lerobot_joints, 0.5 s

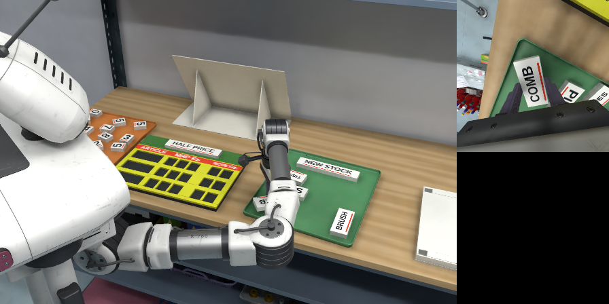R joints 46 92 -81 98 -87 98 -103, 759 25 925, 1 0 -100, 42 91 1, 45. Torso joints 593. Base. Camera -7 -773 1801, 51 67 -55, 79 -61 -1
{"j1.pos": 46.5, "j2.pos": 92.2, "j3.pos": -81.1, "j4.pos": 98.5, "j5.pos": -86.7, "j6.pos": 98.1, "j7.pos": -103.1, "grip.pos": 41, "t1.pos": 593.3, "forward.pos": 0.0, "left.pos": 0.0, "turn_left.pos": 0.0}

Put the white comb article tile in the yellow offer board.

{"j1.pos": 44.8, "j2.pos": 97.2, "j3.pos": -81.2, "j4.pos": 98.7, "j5.pos": -81.8, "j6.pos": 97.2, "j7.pos": -90.7, "grip.pos": 32, "t1.pos": 591.3, "forward.pos": -0.1, "left.pos": 0.2, "turn_left.pos": 0.0}
